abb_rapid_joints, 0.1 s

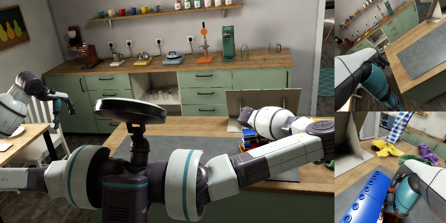R joints 142 66 -118 113 -127 86 -51, 747 -451 65, 27 5 -96, 28 -96 2, 10, tips 25 36 132, 26 78 135, 9 55 83. L joints 118 107 -33 131 110 -96 30, 361 459 395, 0 0 -100, -100 1 0, 119, tips 21 14 152, 30 -130 154, 6 -130 154. Torso joints 375. Base. Camera -707 -433 962, 85 31 -42, 28 -95 -13
T_ROB_R: MoveAbsJ [142.0,65.7,-118.5,112.6,-126.6,86.5,-51.0], vmax, fine, tool0;
T_ROB_R: g_MoveTo 10.4;
T_ROB_R: Set_thumb [24.9,35.7,132.5];
T_ROB_R: Set_index [26.3,78.1,134.6];
T_ROB_R: Set_middle [8.7,54.9,83.2];
T_ROB_L: MoveAbsJ [118.1,107.0,-33.2,130.9,110.1,-95.5,30.3], vmax, fine, tool0;
T_ROB_L: g_MoveTo 119.0;
T_ROB_L: Set_thumb [21.4,13.5,151.9];
T_ROB_L: Set_index [29.9,-129.6,153.6];
T_ROB_L: Set_middle [5.8,-130.1,154.5];
Set_torso [374.6];
Set_base [0.0,0.0,0.0];

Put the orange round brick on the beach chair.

T_ROB_R: MoveAbsJ [142.2,66.0,-118.3,112.8,-126.5,86.7,-51.3], vmax, fine, tool0;
T_ROB_R: g_MoveTo 9.2;
T_ROB_R: Set_thumb [24.4,36.4,132.5];
T_ROB_R: Set_index [25.9,78.2,134.5];
T_ROB_R: Set_middle [8.7,54.4,91.1];
Set_base [0.0,0.1,0.0];
